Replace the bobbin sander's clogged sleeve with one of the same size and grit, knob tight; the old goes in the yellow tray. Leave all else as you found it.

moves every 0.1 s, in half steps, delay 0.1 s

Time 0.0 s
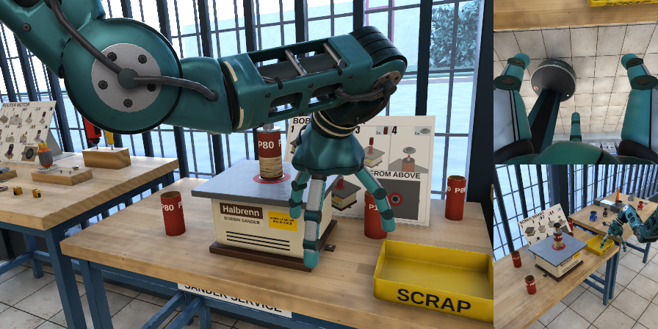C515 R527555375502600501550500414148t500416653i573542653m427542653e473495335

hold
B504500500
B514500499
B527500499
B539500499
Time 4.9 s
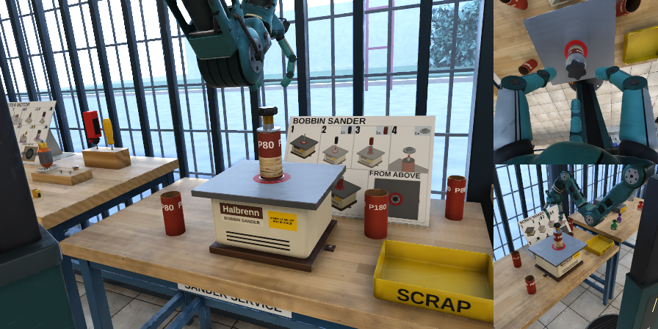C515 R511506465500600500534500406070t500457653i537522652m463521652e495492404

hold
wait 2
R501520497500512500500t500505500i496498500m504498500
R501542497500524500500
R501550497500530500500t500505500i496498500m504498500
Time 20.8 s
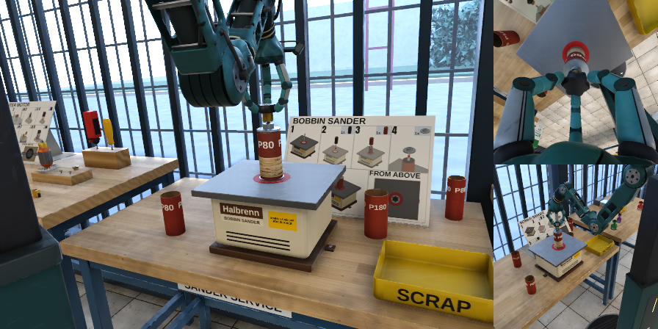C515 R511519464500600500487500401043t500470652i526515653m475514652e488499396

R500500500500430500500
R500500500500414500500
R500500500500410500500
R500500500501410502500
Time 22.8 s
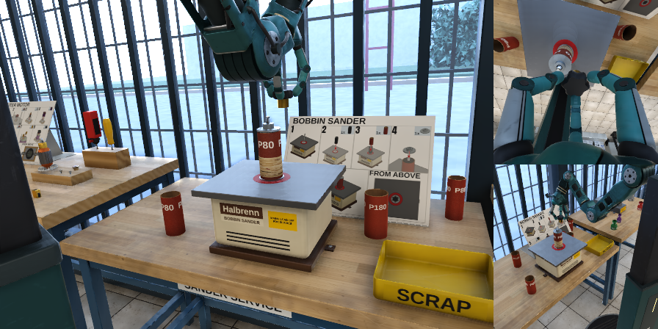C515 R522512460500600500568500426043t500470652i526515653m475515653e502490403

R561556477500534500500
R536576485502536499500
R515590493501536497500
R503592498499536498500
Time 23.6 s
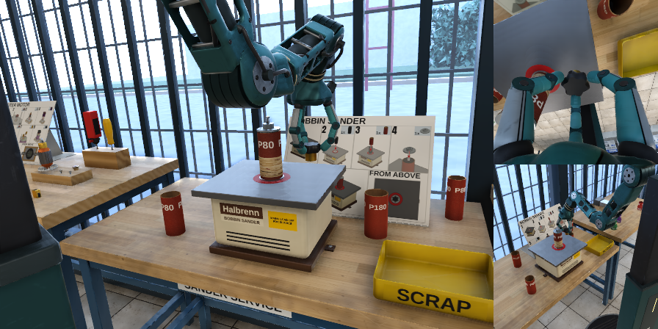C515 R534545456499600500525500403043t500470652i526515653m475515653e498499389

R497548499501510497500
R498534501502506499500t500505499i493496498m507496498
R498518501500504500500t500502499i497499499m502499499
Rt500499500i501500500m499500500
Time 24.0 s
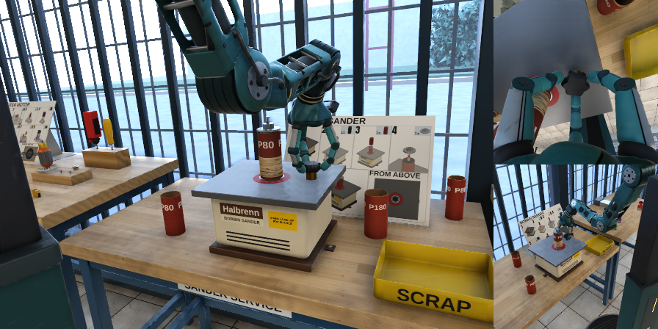C515 R534554456500600500518500402043t500469652i526515653m475515653e496501387

Rt500499500i501501500m499501500
Rt500498500i501501500m498501500
Rt500497500i502501500m498501500
Rt500495500i504503500m495503500
Rt500497500
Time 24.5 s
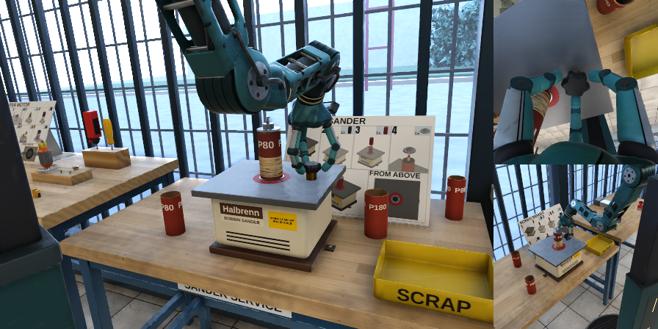C515 R534555456500600500517500401049t500467652i528516653m473516653e496501387

hold
Ri501500499
hold
hold
R500476500
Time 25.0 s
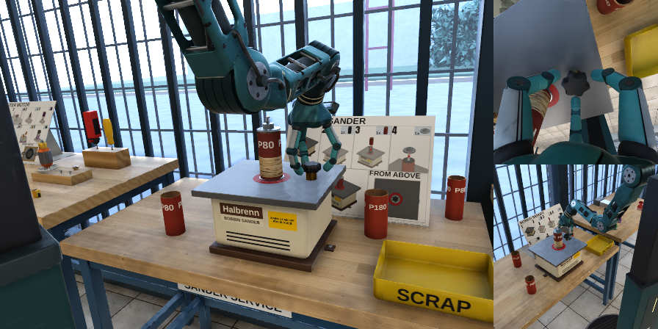C515 R534554456500600500517500401056t500464652i532518652m468518653e496501387

R500450500t500502500i498499500m503498499
R500430500t500508500i493496500m505497499
R500420500t500507500i491495500m505497500
R500410500i496498500m504498500
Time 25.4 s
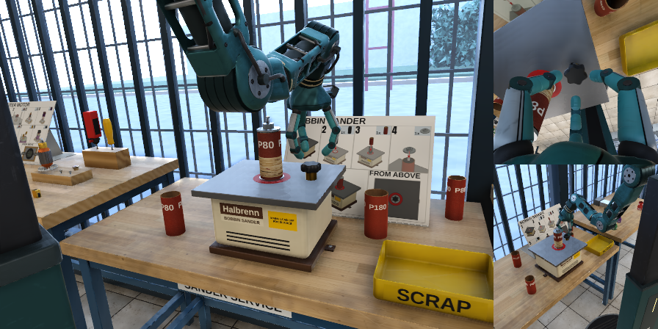C515 R534543456500600500517500401048t500468652i528516652m471517652e496500388

R498404501t500504500i497498500m504498500
R485406507t500501500i499500500m501500500
R468416513t500504499i495497499m505497499
R441444522t500501500i499499500m501499500
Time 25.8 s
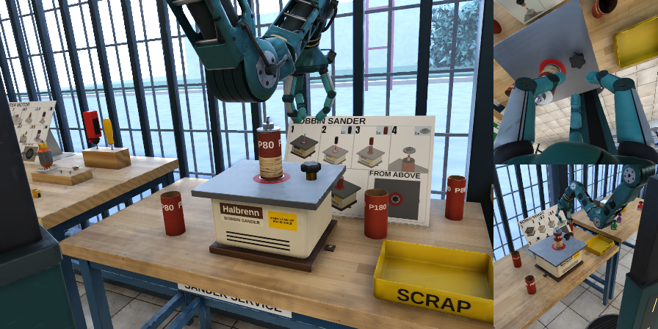C515 R531523457500600500517500401039t500473652i524514652m475515652e499497392

R422472529t500502499i498499499m502499499
R415500529t500505499i495497498m506497498
R425518527t500501500i499499500m501499500
R452536518t500502499i496498499m504498499
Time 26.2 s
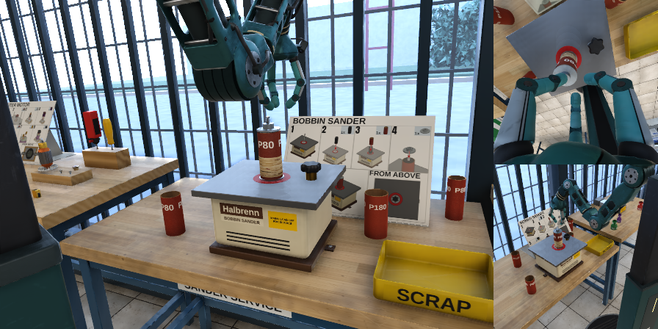C515 R515519462500600500517500401030t500477651i520511651m479512651e494497397

R478548506t500497502i504502502m497501502
R494544501t500497501
R500532500
R500516500
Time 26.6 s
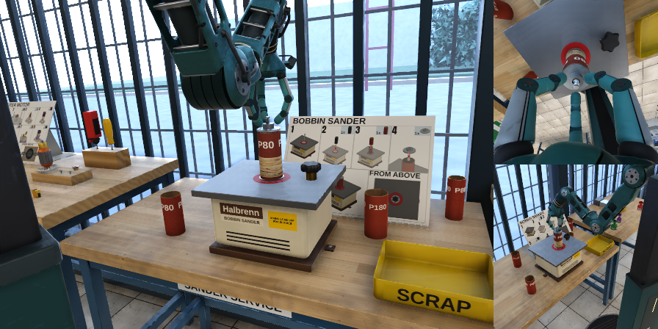C515 R511527464500600499517499401035t500474652i522513652m478513653e489499394

hold
hold
Rt500503500i497498500m503498500
Rt500508500i492496500m508495500
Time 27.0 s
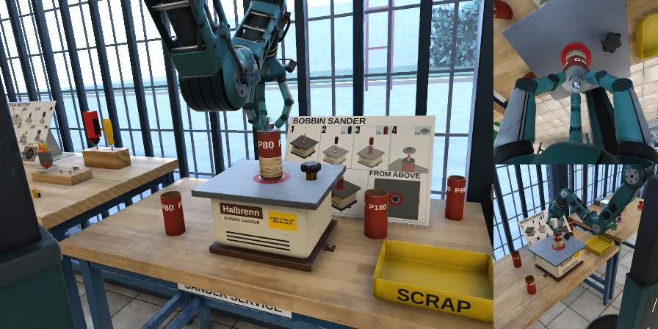C515 R510529464500600500517500401036t500474652i523513653m477513653e488500393

Rt500509500
Rt500504499i494497498m506497498
Rt500505497i492495495m507496495
Rt500504497m506497496
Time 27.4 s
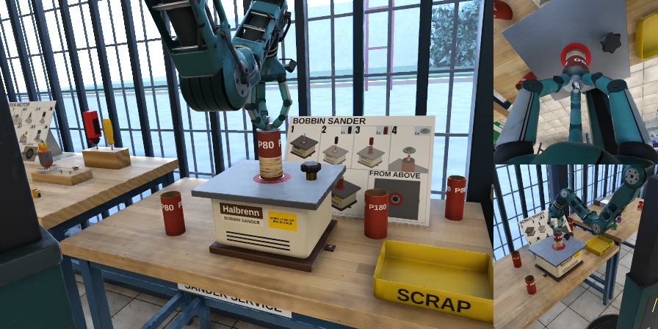C515 R511529464500600500517500401022t500480652i517510653m484509652e488500393

Ri494496497
R500492500m504497498
R500486500
R500476500
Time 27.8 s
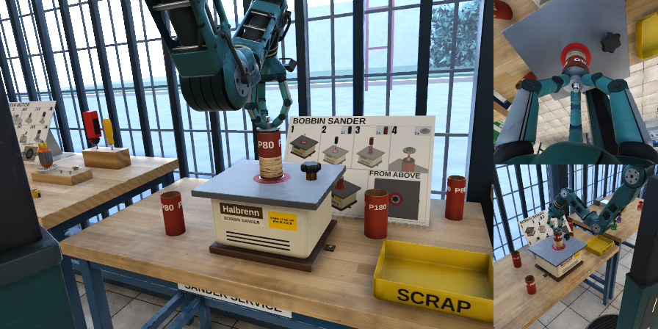C515 R511528464500600500517500401021t500480651i517510652m485509651e489500394

R500470500
R500464500
R500464500t500505498i492495496m506496497
R500470500t500506498i491494496m507496497
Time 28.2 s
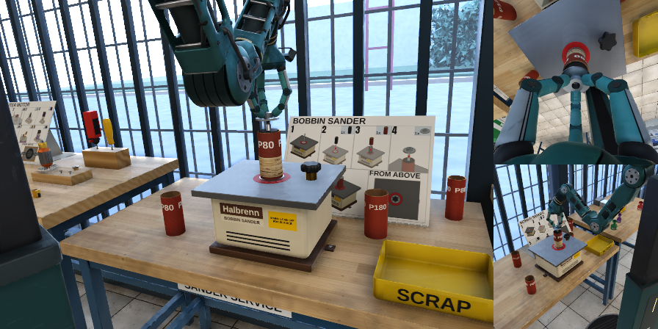C515 R511521464500600500517500401021t500480651i517510652m485509651e490499396

R500480500i491494495
R500490500t500506497i491494495m508495496
Rm508495496
hold
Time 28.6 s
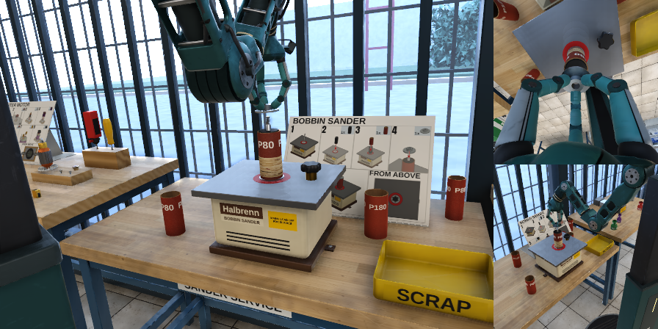C515 R511518464500600500517500401021t500481651i516509652m485509651e491497398

hold
R493492523
R487488548500498500500
R481492573500496500500
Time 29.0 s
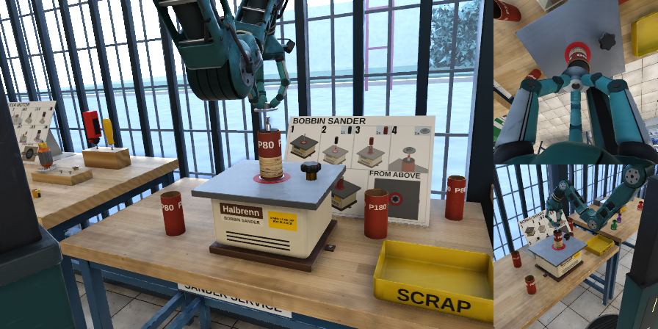C515 R510517468500600500517500402021t500481651i516509652m485509651e491496399

R478504586500496500500
R476532583502496499500
R479562569502496499500
R488588538502494499500
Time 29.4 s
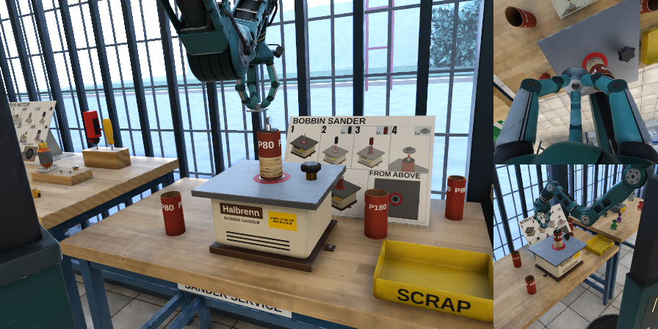C515 R505521485500600499520499402021t500481651i516509652m485509651e490490409

R498602513
R502606499503496501500
R501602497503496501500
R501590497502496499500
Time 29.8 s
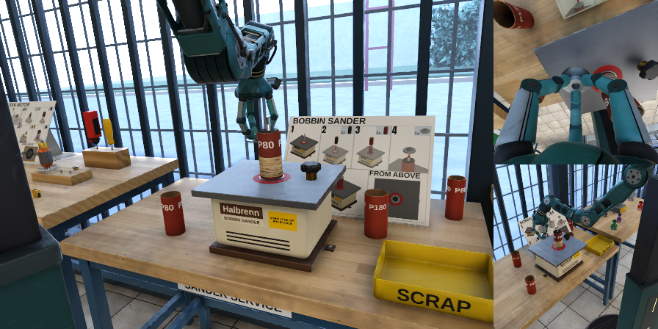C515 R504542488500600499524499403021t500481651i516509652m485509651e488490409

R502576499
R500554500502498499500
R500538500t500504498i494496497m506496497
R501518497t500502499i498498499m502499499
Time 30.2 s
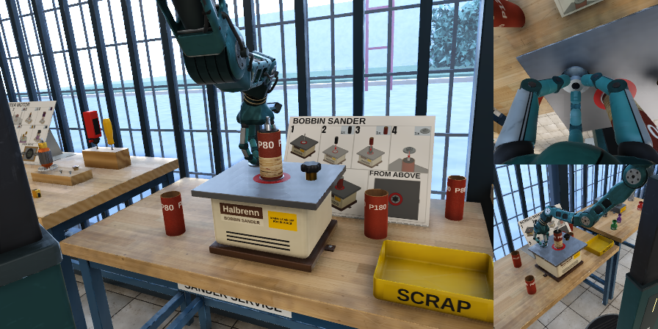C515 R504557488500600499526499403021t500481651i516509652m485509651e488490409

R501506497t500499500i501500500m499500500
Rt500499500m499501500
Rt500498500i501501500m498501500
R500500500t500498500i502501500m498501500
Rt500497500i503502500m497502500
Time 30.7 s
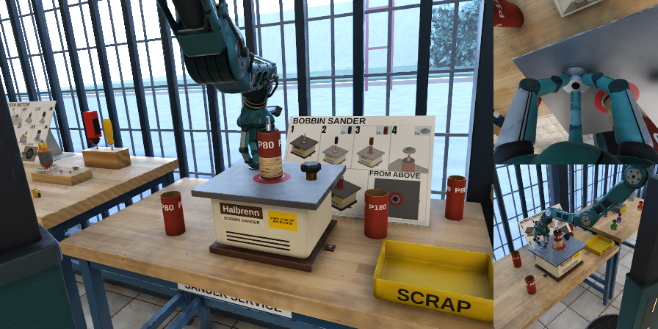C515 R504559488500600500526500403025t500479651i518510652m483510652e488490409

Rt500499500m498501500
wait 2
Rt500499500i501501500m498501500
Rt500498501m497502501
Rt500497501i501501500
hold
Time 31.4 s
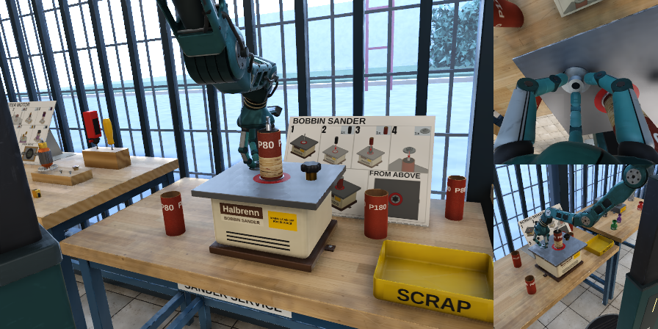C515 R504559488500600500526500403033t500475652i522513652m479512652e488490409

hold
R500476500t500494500i505503500m493504500
R500450500503500501500t500489500i510506500m486508500
R499430498506500499500t500484500i514508500m485509500
R501418497508502498500t500486500i513508500m488507500
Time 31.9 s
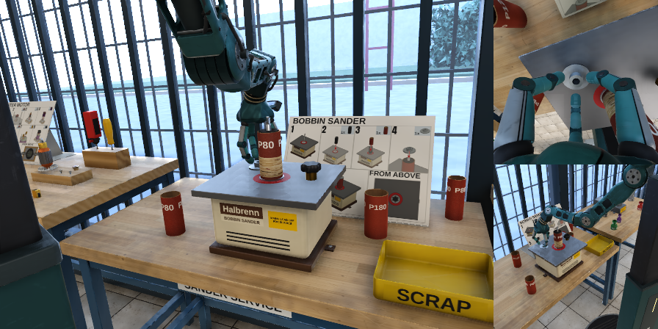C515 R504553488500600501526501403045t500469652i526515652m473516652e488491408

R499408498511504495500
R501402497513504494500
R499402494516502495500
R502402487517504494500
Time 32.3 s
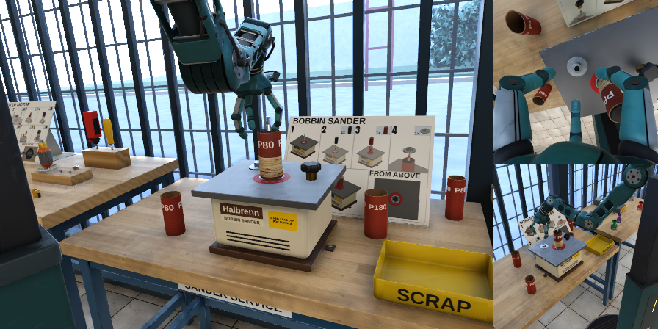C515 R504534488504599510524508403073t500455652i539522652m461522652e487494404

R507414465517504494500
R514430442517504494500
R519460420516504495500
R519492409516504495500
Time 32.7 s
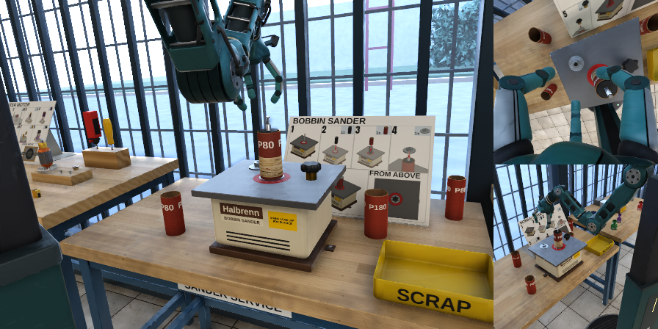C515 R506515481509597523522521405074t500455652i539523652m461523652e486498398

R519530420516502495500
R514560442516502495500
R506580471512502497500
R501588490511502498500
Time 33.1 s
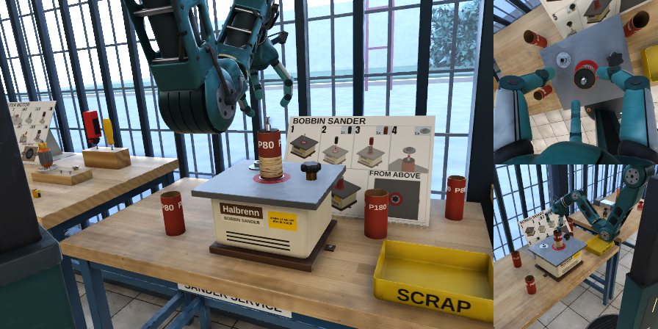C515 R510519465513593535521532408074t500455652i539523652m461523652e482507378

R500580500506502499500
R500564500
R500546500
R499534498502500499500
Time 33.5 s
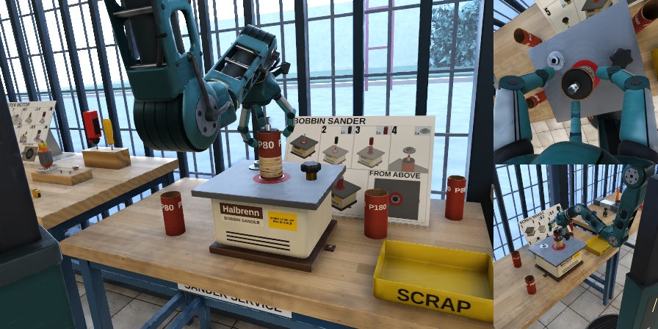C515 R510536464514591539520536409074t500455652i539523652m461523652e477509369

R500518500
hold
hold
Rt500502500i498499500m502499500
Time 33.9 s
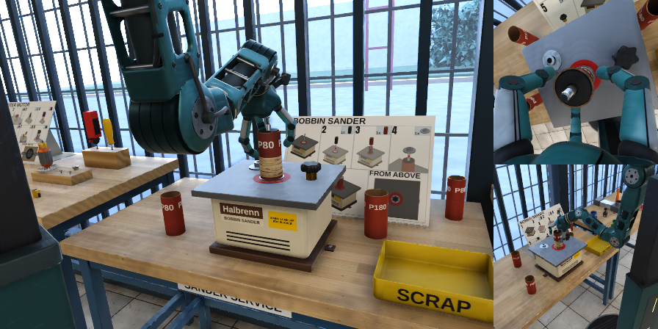C515 R510540464514591540520537409074t500455652i539523652m461523652e477509367

Rt500508500i493496500m507496500
Rt500512500i490494500m510494500
Rt500512500i490494500m510494500
Rt500507500
Rt500502499i496498499m503498499
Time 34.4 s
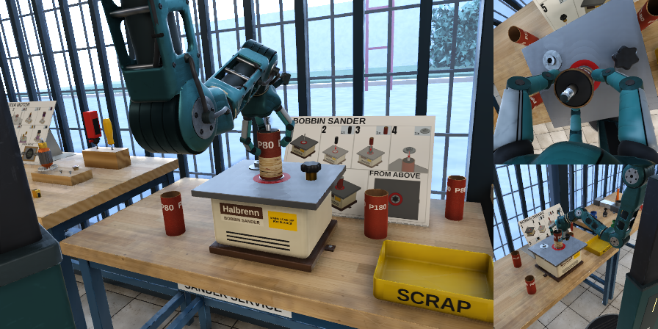C515 R510540464514590540520537409055t500465653i532518652m469518652e477509367

Rt500506498i491495497m508495497
Rt500509497i488493496m511494496
R499498498i488493496
R499488498
R500474500
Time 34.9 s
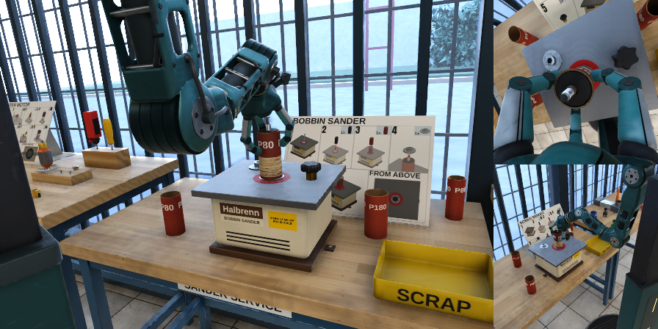C515 R510540464514591540520537409052t500466652i531518652m471517652e477509367

R500456500
R500440500
R500428500
R500422500
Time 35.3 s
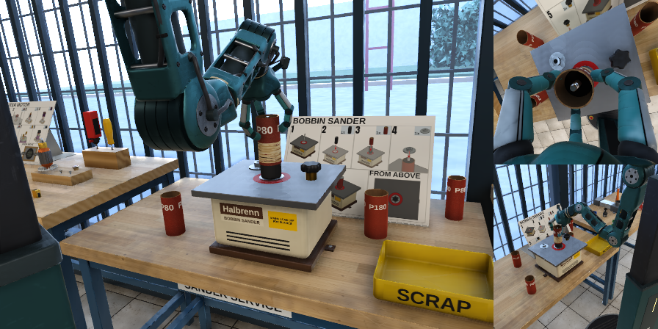C515 R510530464514590540520537409052t500466652i531518652m471517652e478509369

R500424500
R500430500
R501444502
R501458502
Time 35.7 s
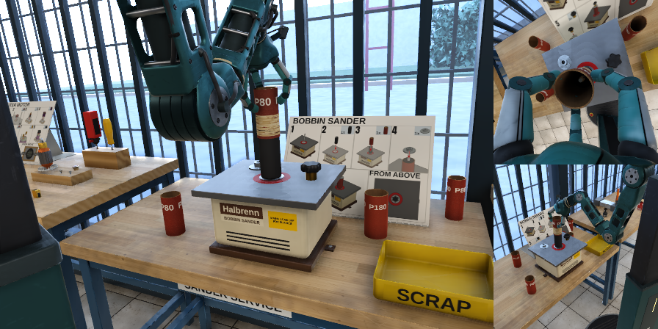C515 R510514464515590540520537409052t500466652i531518652m471517652e481507376

R500476500
hold
hold
hold
R500474500502502499500
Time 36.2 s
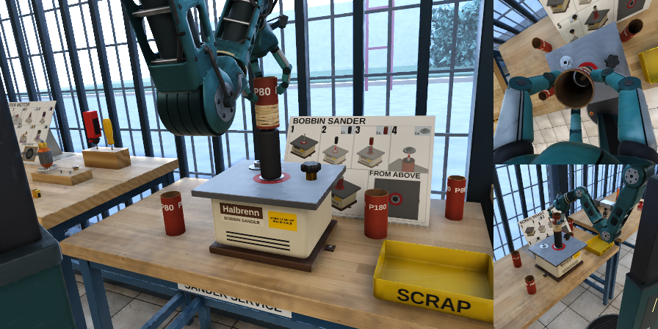C515 R510510464514591540520537409052t500466652i531518652m471517652e483506379

R503452498504506500500
R520454483508508498500
R541476463510510496500
R559506447511514495500
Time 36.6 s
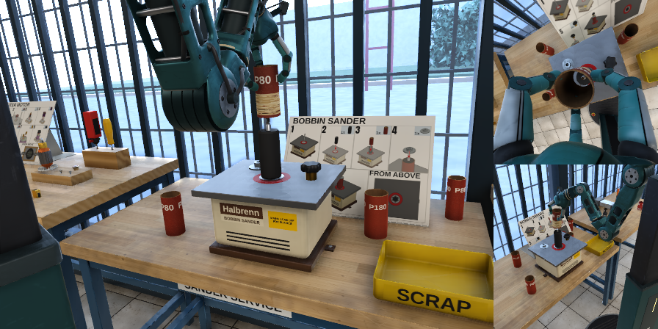C515 R512502463517589542517540410052t500466652i531518652m471517652e484505381

R570530438514518492500
R572544434514520492500
R573546436513520490500
R573546439511520491500
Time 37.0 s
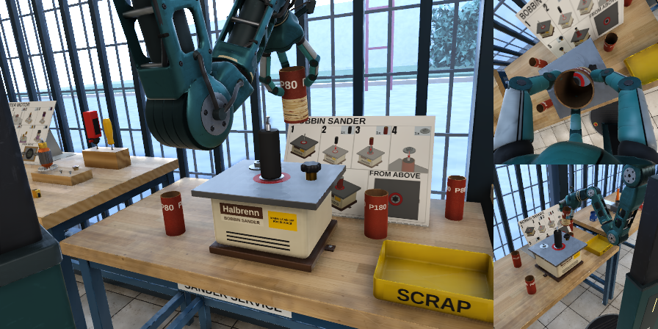C515 R526507450526584548508548412052t500466652i531518652m471517652e480509368

R573546439508522490500
R573546439506524491500
R572544437503524493500
R573544436501524497500
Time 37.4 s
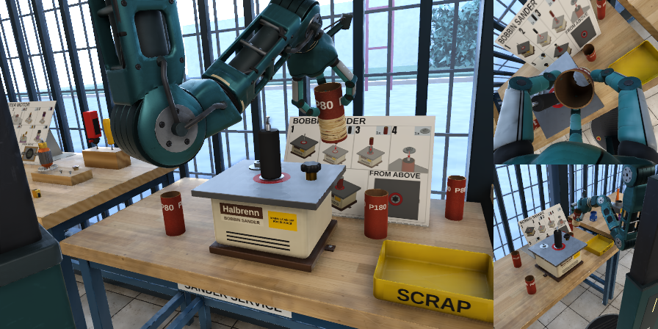C515 R542517437539578549498554416052t500466652i531518652m471517652e473510358

R575544438499524498500
R574544441496524500500
R574544441493524504500
R573544439491522508500
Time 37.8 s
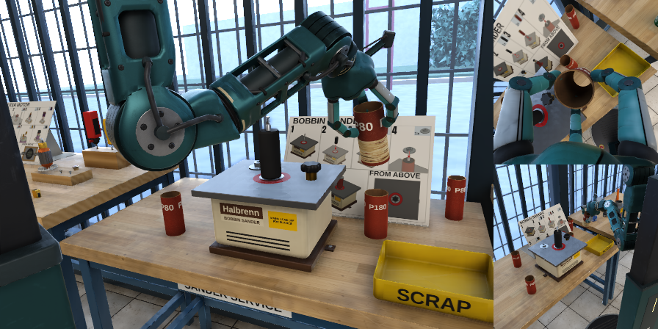C515 R559526423547578541484553417052t500466652i531518652m471517652e472510357

R571546440490522511500
R565558446491520512500
R557572456492518514500
R539586469492518514500
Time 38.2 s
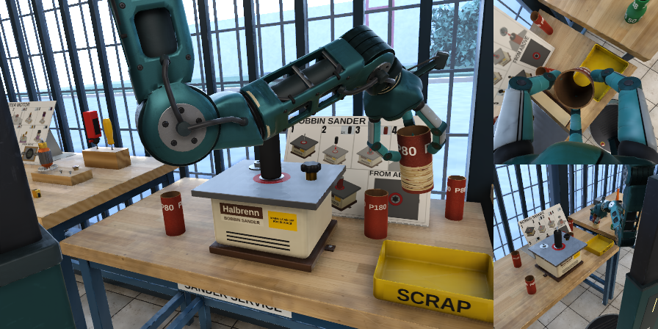C515 R574537410546584529467546418052t500466652i531518652m471517652e479510360

R525594483492516514500
R509592492494514513500
R503584498496512509500
R500568500497508507500
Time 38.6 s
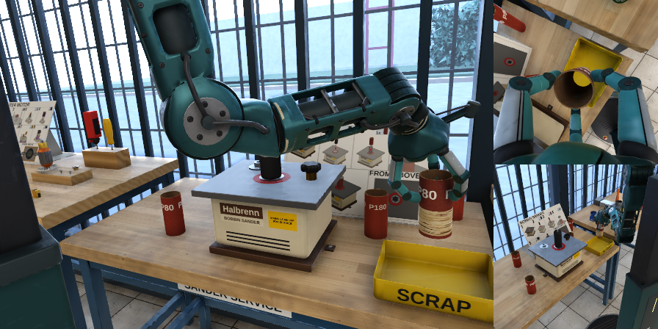C515 R580557405539590519452538421052t500466652i531518652m471517652e486509361

R498548501498504504500
R498526501
R500512500500502500500
R500504500i489493496m510495497
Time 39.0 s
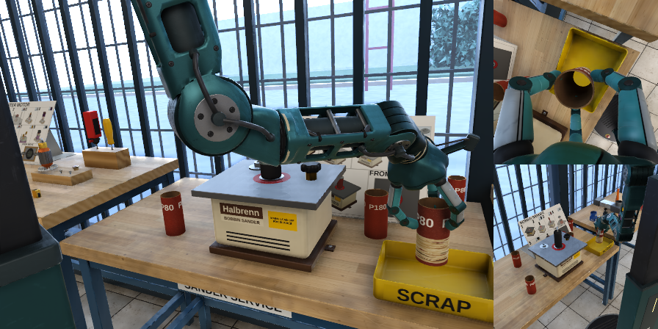C515 R580568405537591516448535422052t500466652i531518652m471517652e488508362

Ri489492496m510496497
Ri489493496m510496497
Ri489493496m511496497
R500502500i489493496m511496497
R500522500m511496497
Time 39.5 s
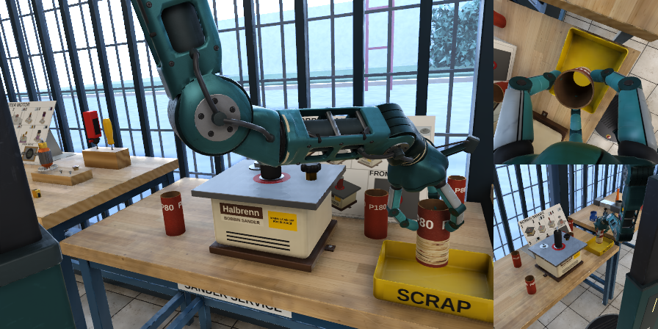C515 R580569405537591516448535422052t500466652i530518652m471517652e488508362

R501542502i489493496m511496496
R501552502i489493496m511496496
R500550500m511496497
R499540498498500501500m511496497
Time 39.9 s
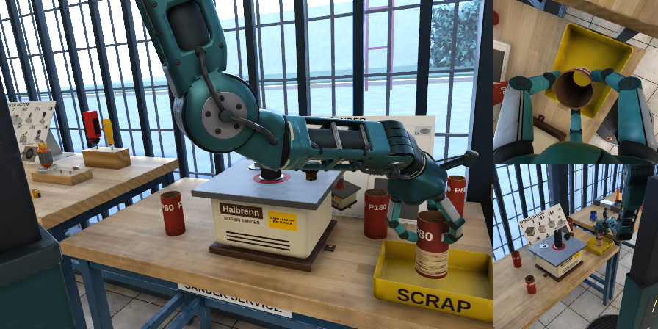C515 R580576406537591516447535422052t500466652i530517652m471517652e490508363

R500526500t500505499i492494498m508497498
R500512500t500502499i497498499m503499499
Rt500499500i501500500m499500500
Rt500499500i501501500
